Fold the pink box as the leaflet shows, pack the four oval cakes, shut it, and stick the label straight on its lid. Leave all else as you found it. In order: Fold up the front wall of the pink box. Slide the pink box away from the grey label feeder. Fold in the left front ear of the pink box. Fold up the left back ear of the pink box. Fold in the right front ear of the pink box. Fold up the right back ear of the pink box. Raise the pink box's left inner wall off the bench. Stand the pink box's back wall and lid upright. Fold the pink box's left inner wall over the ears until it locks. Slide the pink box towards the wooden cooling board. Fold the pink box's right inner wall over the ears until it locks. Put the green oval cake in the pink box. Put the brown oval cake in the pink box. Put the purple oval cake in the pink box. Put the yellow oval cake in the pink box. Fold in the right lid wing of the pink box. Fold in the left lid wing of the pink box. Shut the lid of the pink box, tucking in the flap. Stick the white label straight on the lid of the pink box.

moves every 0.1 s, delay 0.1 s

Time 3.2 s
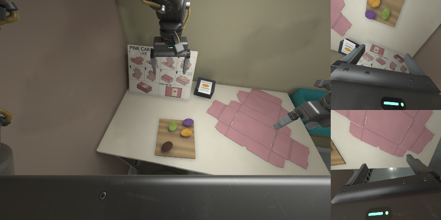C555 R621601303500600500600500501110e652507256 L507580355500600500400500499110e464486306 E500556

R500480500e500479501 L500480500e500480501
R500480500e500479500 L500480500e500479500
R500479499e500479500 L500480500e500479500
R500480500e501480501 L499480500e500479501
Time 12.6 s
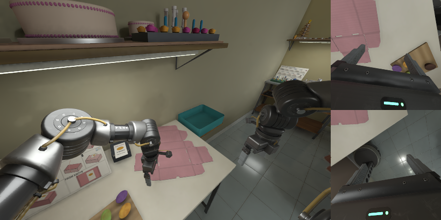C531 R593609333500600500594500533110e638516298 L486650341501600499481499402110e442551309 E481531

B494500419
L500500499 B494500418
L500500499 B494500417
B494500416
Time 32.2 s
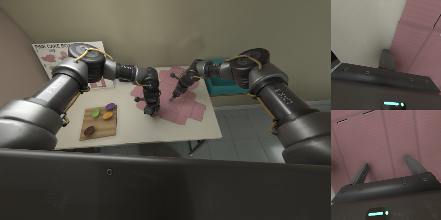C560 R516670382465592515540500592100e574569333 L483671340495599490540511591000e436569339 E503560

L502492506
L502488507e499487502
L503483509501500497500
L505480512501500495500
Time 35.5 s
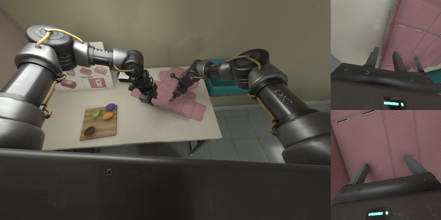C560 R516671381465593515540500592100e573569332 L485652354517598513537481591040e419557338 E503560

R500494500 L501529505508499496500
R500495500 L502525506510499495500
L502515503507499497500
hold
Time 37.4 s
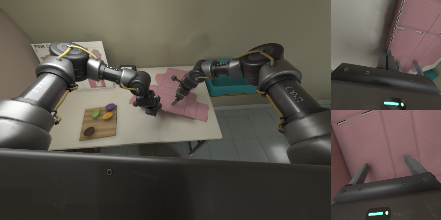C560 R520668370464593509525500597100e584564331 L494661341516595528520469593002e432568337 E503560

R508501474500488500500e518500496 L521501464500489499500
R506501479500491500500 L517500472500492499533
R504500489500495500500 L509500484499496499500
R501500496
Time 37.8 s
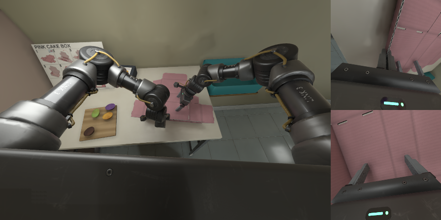C560 R523669360463593504510499599100e589564330 L502661327513594531506468595002e447571337 E503560

hold
L500500500500500500500
hold
L501500500
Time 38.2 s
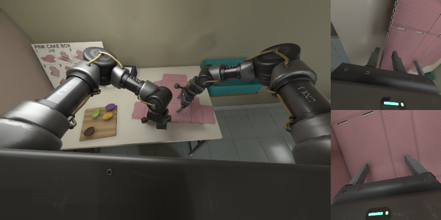C560 R524669360463593504509500600100e590564330 L503661326513595530505469595035e448571336 E503560

hold
L499497499
R498498499 L499480494e512469506
L497464491499500500495e518445507
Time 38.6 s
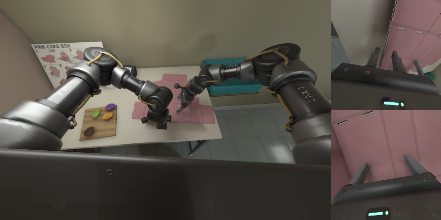C560 R523669360463593504509500600100e590564330 L502660326513595530505469595035e449567337 E503560

R500501498 L482472496493500502500e489452508
R501505498 L466490502487501503500
R499508500 L451503498483502503500
R497509502 L446508488483502503500
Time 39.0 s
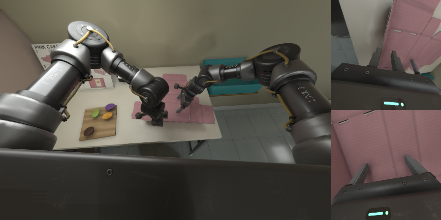C560 R523669360462593504509500600100e589565331 L492651325510598519507481598030e434554340 E503560

R498510500 L449509481483501503500
R501513498 L457507482484501503500
R502513498 L476504490490501502500
L491503498
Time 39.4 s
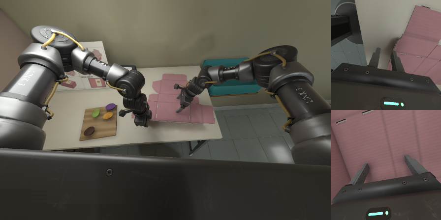C560 R523670361462592504509500600100e589566331 L473654319507600496509504600030e416557337 E503560

hold
hold
hold
hold
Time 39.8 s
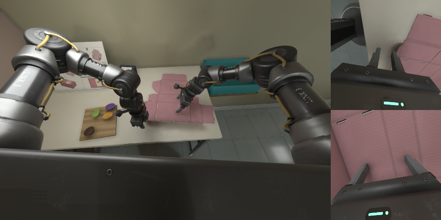C560 R523670361462592504509500600100e589566331 L472654318507600494510505599030e416557337 E503560

L501499502
hold
hold
hold
L500515503500498500500e502507500
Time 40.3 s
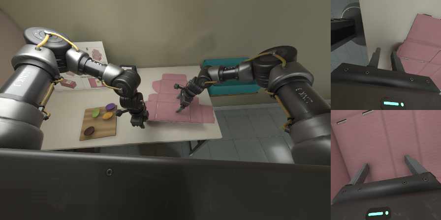C560 R523670361462592504509500600100e589566331 L473654318506600495510505599030e416557337 E503560

L500526505500497500518e501516499
L502519512502498500500e502513499
L505503519505499500522
L511496522507499499500
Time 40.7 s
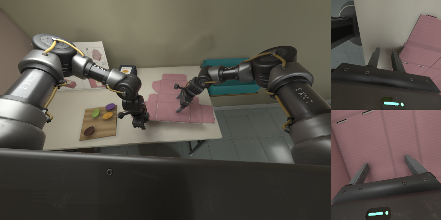C560 R523670361462592504509500600100e589566331 L473661321507600497507503600047e418561337 E503560

L517496522507499499500
L523497517507500500500
L528498510507500500488
L531500505506500499500
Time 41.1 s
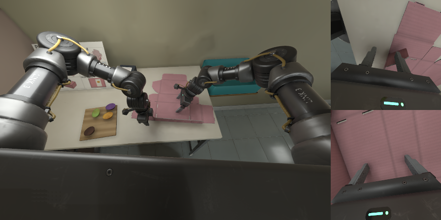C560 R523670361462592504509500600100e590566331 L480659328507599507506492600052e426560339 E503560

L530502504505500499465
L525504506504500500500
L520505507503500500500e523503500
L512505506e513501500
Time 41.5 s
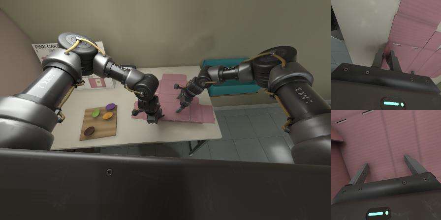C560 R523670361462592504509500600100e589566331 L491660330507599515505485599014e437562339 E503560

hold
hold
L500501501500500500496
hold
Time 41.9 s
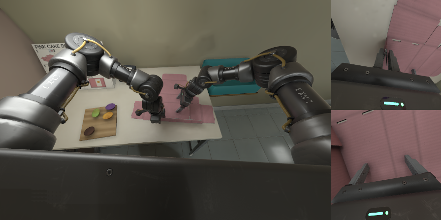C560 R523670361462592504509500600100e589566331 L493661331508599515505484599014e439562339 E503560

L500501502499500500496
L500501502499500500497
hold
L500501502500500500500
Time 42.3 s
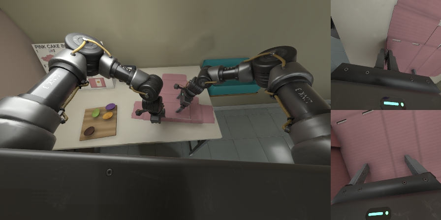C560 R523670361462592504509500600100e589566331 L493661331508599515505485599008e438562339 E503560

L499499502500500500533
L493491503499500500500
L486481503498500500500
R503514498 L479471500496500500500
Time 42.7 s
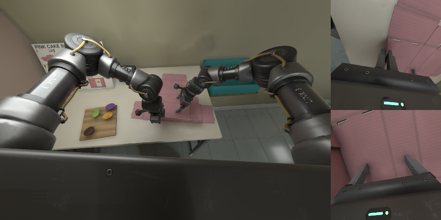C560 R522670360461592503510500600100e589566330 L491659331507599514505485599016e435559339 E503560

R503514498500499498500 L477473500494500501477
L479482514495500502500
L483493531496500504500
L485498541497500505500e493488500
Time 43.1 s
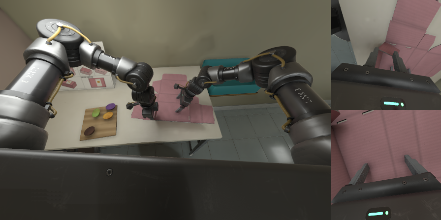C560 R523670361462592504510500600100e589566331 L483649334506599508506491599032e426551339 E503560

L485500543498500505500
L484507544499500504500
L484517543499500504500
L485524543498500505500
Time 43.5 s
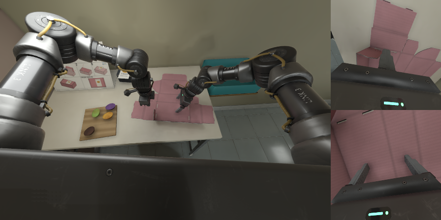C560 R522670361462592504510500600100e589566331 L476650352500600505506495600000e425551339 E503560

L487526542498500505500
L489525540499500505500
L489526538499500505500
L491530530499500505500e530522499
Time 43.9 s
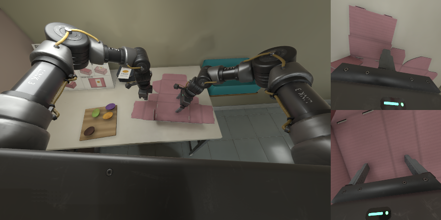C560 R522670361462592504510500600100e589566331 L470660368492600502506498600000e434559340 E503560

L494532522499500504500e530522497
L498525512e521519498
L501515505
L507507501
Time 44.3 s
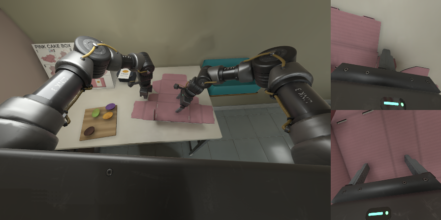C560 R522670361462592504510500600100e589566331 L468671375488599500506500600000e443566339 E503560

L512503500
L514502500
L510500501
L507498501
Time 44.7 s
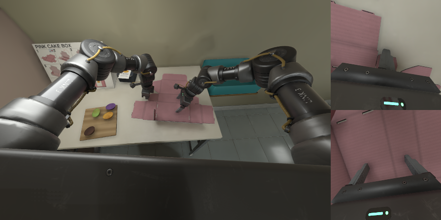C560 R523670361462592504510500600100e589566331 L470671375487599501506500600000e446567339 E503560

L506496501
L506493501
L506491501
L509487501499500497500
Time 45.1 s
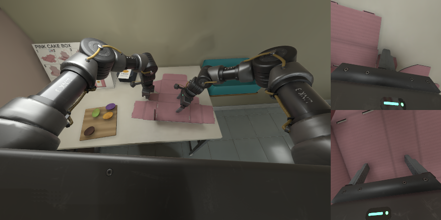C560 R523670361462593504510500600100e589566331 L471669375487599501506500600000e445564339 E503560

L512483501499500495500
L517481500499500491500
L521482500499500487500
L527486499499501485500
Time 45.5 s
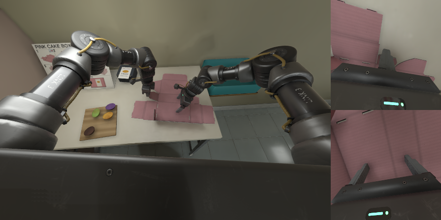C560 R523670361462593504510500600100e589566331 L474661375495600500506500600000e439559340 E503560

L531491499499501485500
L533498499499500488500
L533504499499499490500
R500513498 L531511499499500492500
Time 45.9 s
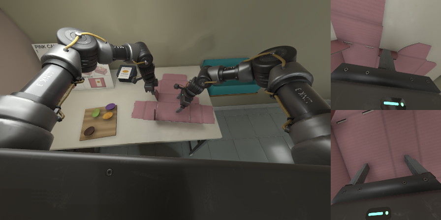C560 R523670361462593504510500600100e589566331 L487658374514599500506499600000e437560340 E503560

L527517500499500494500
L522524500
L517526501
L509521501
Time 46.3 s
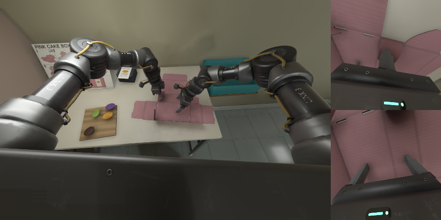C560 R523670361462593504510500600100e589566331 L497665373520598499506500600000e444568338 E503560

L502509501
L494487502e490486503
L488469502e479471505
L484461499
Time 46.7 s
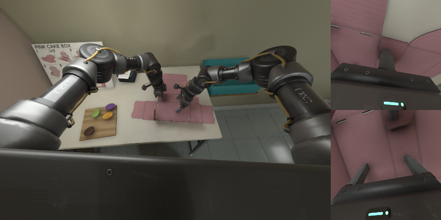C560 R523670361462593504510500600100e589566331 L497664373520598499506500600000e441564339 E503560

R501511498 L483464492499500500540
R501502498 L489473482499500501540
R502490497 L497483474500500501540
R511476494500499497500e510475501 L510498468500501501540
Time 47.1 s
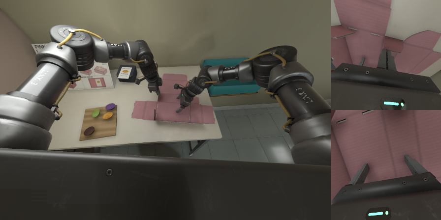C560 R523670359463593503509500600100e590565330 L492651367520598499506500600016e430555339 E503560

R523467487499499495460e516465500 L520513465500501501540
R532469478498499493460 L523525465499500501540
R535476471498499493460 L520530470500500501528
R537482467498499493460e531481490 L513535477500500501500
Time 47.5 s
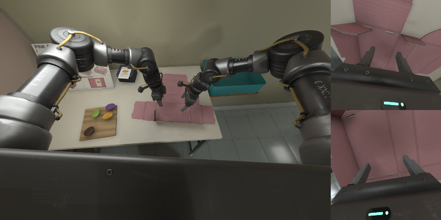C560 R533658353470595502508501600077e599551329 L499657354518598499506500600074e435562339 E503560

R537484464498499493460e533487487 L507536483500500501500
R535486460497499493500 L502526491
R531490456497499492500 L500515497
R520499453498499492500e513500494 L500509500
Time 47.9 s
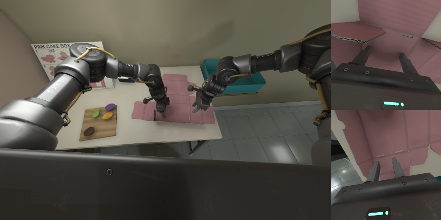C560 R548651337479598499507503600030e611546323 L502669347517599499506500600080e438570337 E503560

R509506450498499493500e503513499 L500509499
R503511451497499493500 L500509500
R502511457497499493500 L500513500
R501507474
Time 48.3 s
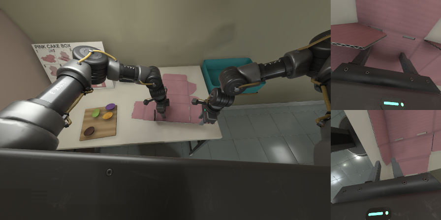C560 R552653318490599496506504600030e609551325 L502671348517599499506500600080e439571338 E503560

R501504491499499498500
hold
L500513500
R500500503
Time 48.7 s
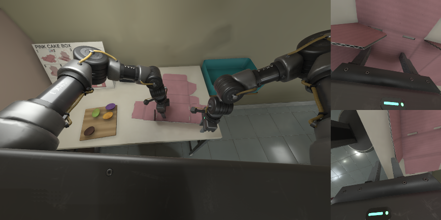C560 R553654313493600495506505600030e608552326 L502671348517599499506500600080e439571338 E503560

hold
R500508502
R501522502
R501523507501501500518
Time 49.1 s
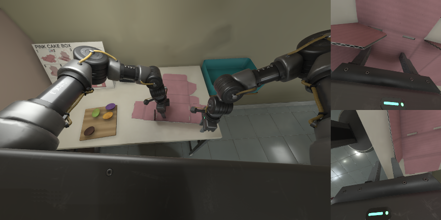C560 R553656313493600495506505600030e608555326 L502671348517599499506500600080e439571338 E503560

R500510515504501500500
R496498522507500500522
R490496525507500500500
R483498523507501499500
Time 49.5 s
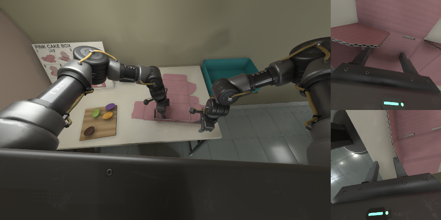C560 R552660319493600502506498600052e606556327 L502671349517599499506500600080e439571338 E503560

R476498517507501499500e472497512
R471499512507500500488e467498512
R469501510506500500500
R473503510504500500462
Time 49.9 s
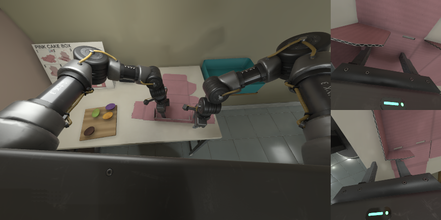C560 R542659325494599512507488599051e593556331 L502671348517599499506500600080e439571338 E503560

R478505510503500500500
R486505508
R493503506
hold
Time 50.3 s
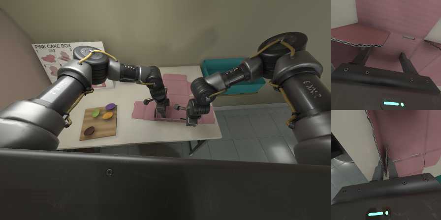C560 R534660328495599516508484598014e587558333 L502671348517599499506500600080e439571338 E503560

hold
R500501502500500500495
hold
hold
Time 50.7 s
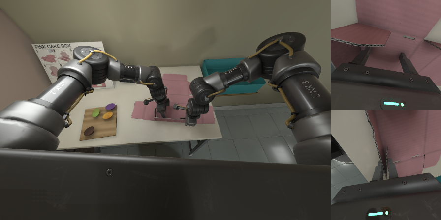C560 R534660328495599516508484598012e586558333 L502671348517599499506500600080e439571338 E503560

hold
hold
hold
R504496502499500501532
R511487502498500501500
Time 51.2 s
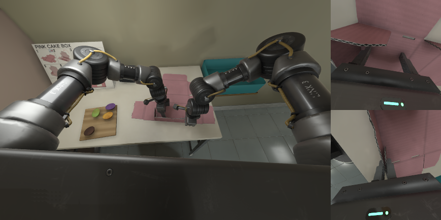C560 R534660328494599516508484598015e587557332 L502671348517599499506500600080e439571338 E503560

R518478499497500500500
R522474495494499500500
R523478503494499499460
R522487520495500498500e518481494
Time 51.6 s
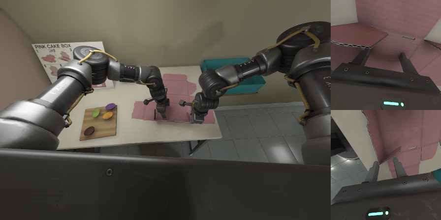C560 R542650327494599510507490599041e597548330 L502671348517599499506500600080e439571338 E503560

R522496535497501496500e511486496
R522499540497500496500
R522504541497500496500
R522512541498500495500
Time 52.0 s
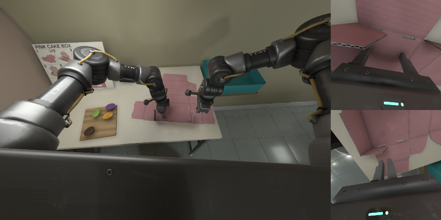C560 R551649342499600505507495600000e601545329 L502671348517599499506500600080e439571338 E503560

R521521541498500495500
R520525540498500496500
R519526539498500496500e488525504
R518526537498500495500
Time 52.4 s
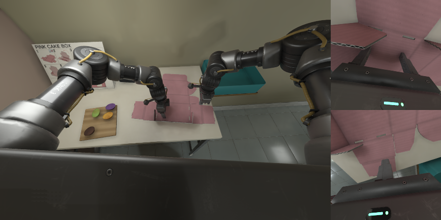C560 R560658358506600502506497600000e597552330 L502671348517599499506500600080e439571338 E503560

R516528531498500495500
R511531525498500496500
R507530516499500497500
R502520508
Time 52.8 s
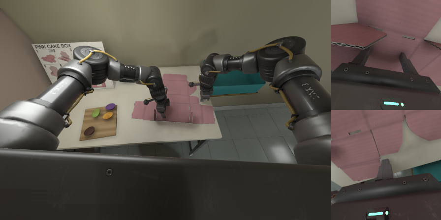C560 R565669368511599499506500600000e587563332 L502671348517599499506500600080e439571338 E503560

R497511503
R490505502
R487502503500500500500
R488501503
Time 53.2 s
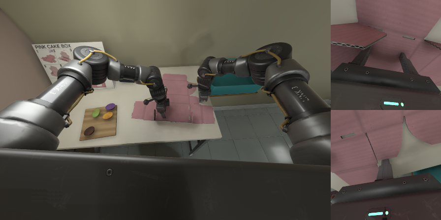C560 R563672369513599500507500600000e584565332 L502671349516599499506500600080e439571338 E503560

R489499502 L500513500
R490497501
R491495501
R491492501
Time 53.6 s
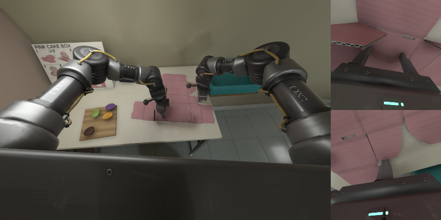C560 R563670369514599500507499600000e583564332 L501671348516599499505500600080e438571338 E503560

R489488501499499503500
R487485501499499505500
R483483501500500509500
R479483502500500512500
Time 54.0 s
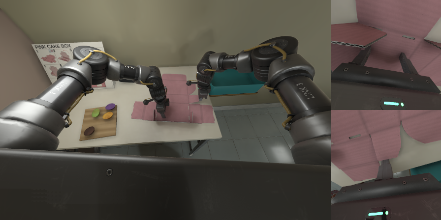C560 R561663369510600500507499600000e587559332 L501671349516599499505500600080e439571338 E503560

R474485502500499515500e517489498
R469489503501499516500
R467495503501500514500
R467501504500500512500
